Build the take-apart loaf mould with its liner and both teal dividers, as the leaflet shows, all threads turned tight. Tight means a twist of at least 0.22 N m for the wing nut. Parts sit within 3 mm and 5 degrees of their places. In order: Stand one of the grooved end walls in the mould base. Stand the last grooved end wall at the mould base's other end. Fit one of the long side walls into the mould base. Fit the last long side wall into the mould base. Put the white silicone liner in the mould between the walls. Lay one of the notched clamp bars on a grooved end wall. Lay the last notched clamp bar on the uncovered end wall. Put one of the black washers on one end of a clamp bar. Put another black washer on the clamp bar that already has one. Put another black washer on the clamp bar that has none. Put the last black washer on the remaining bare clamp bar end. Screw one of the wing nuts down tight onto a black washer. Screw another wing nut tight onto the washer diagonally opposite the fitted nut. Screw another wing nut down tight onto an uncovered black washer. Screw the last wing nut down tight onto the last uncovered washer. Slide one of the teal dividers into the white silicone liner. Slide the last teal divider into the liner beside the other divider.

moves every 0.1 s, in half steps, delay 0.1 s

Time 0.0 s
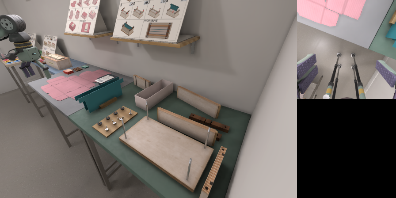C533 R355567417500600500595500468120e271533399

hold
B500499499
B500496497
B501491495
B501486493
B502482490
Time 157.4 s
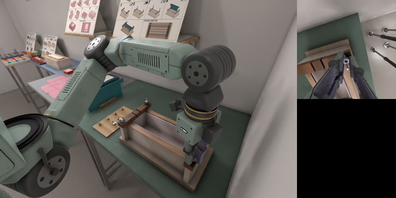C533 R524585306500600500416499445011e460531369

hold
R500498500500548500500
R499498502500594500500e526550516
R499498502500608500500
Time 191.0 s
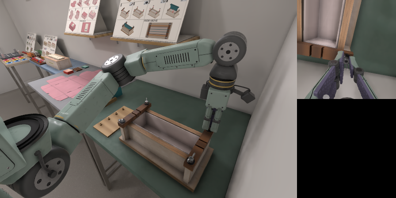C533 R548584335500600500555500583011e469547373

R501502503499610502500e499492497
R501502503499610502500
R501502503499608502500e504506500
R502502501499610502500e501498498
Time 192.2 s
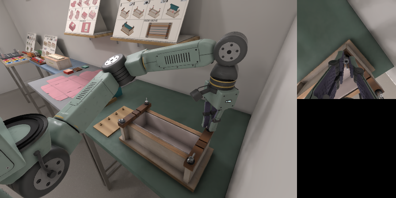C533 R548584334500600500508500400011e470548373

hold
hold
R502502501501498498510
R500502500501492498528
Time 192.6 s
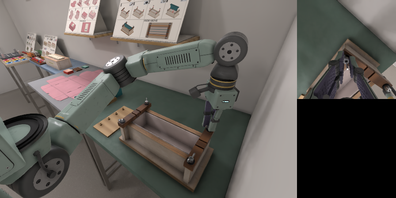C533 R548584334499600500497500400011e471548373

R500502500500452500500
R500500500500410500500e490468493
R500498500502390501500
R500498500500388500500
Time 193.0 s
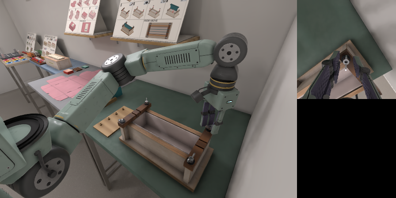C533 R548585335500600500532500405035e469545372

R502500501500386500500
R501500503500388500500
R500498500501388498500e496492498
R500500500501386498500
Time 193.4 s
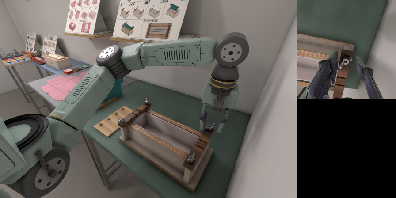C533 R548585335499600500588501453039e467538370

R500502500500388500500e499502502
R499500502500390500500e499502502
R499500502500390500500e501506503
R500500500500388500500e500502500
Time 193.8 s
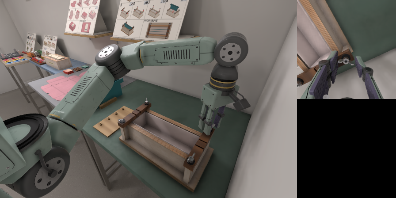C533 R548585335499600500593501537039e467538370

R500500500500386500500e500500500
R500500500502388501500e500500500
R498500499503388499500e499502502
R498500499501388498500e499502502
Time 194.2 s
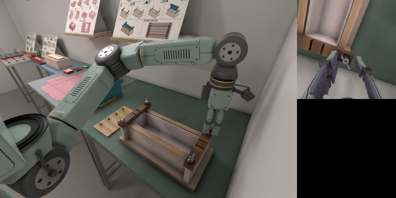C533 R548585335499600500523500597039e467538370

R500500500500386500500e496494498
R500500500500388500500e500500500
R500500500500388500500e500500500
R500500500500388500500e501506503
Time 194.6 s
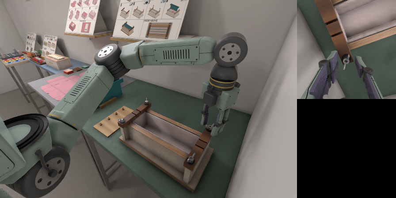C533 R548585335500600500442500581039e467538370

R498500499500388500500
R499500497500390500500e500500500
R500500500502386501500e501500498
R500500500502386501500
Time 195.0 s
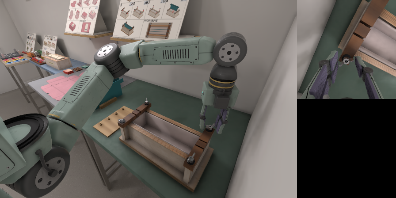C533 R548585335500600500400500509039e466538370

R501500498500388500500e498496499
R500498500501394498461
R500502500500438500500e498496499
R500500500500478500500
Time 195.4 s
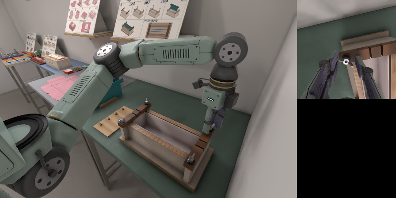C533 R548585335500600500427500432038e466536370

hold
hold
hold
hold
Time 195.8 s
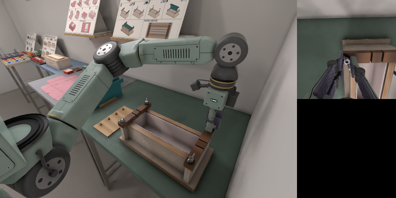C533 R548585334499600500434500425012e466536370

hold
hold
hold
hold
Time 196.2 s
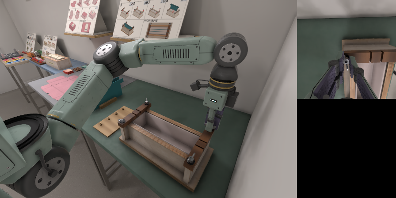C533 R548585334499600500434500425011e466536370

hold
R500498500500550500500
R500498500500600500500
R502498501500616500500
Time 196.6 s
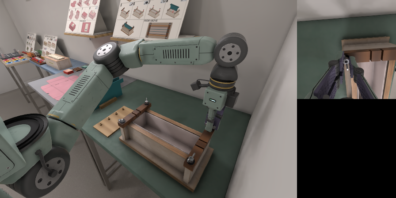C533 R548585334499600500424499435011e466537370

R501498503500616500500
R501498503498616499500e511536510
R501498503498618499500
R502498501498616499500
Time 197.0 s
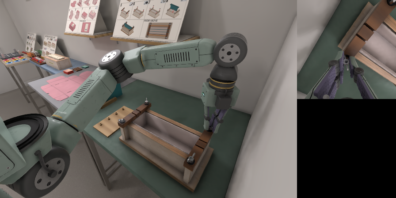C533 R548585335499600500402499518011e469544372

R502498501500616500500e502504501
R502498501498616499500
R502498501498616499500e500498500
R502498501500618500500e499492497
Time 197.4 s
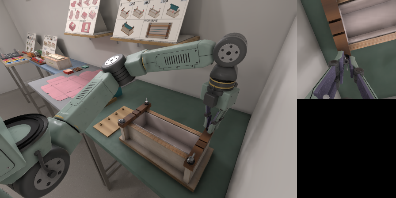C533 R548585335499600500452499588011e470548373

R502498501500614500500
R502498501499614502500e501496498
R503498499499616502500
R503498499497618501500e503502499
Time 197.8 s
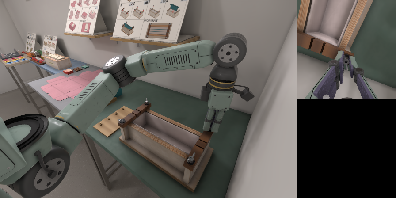C533 R548585335500600501538500593011e470547373

R503498499497616501500e499492497
R501498498500616500500
R501498498500616500500e498496499
R501498498499618502500
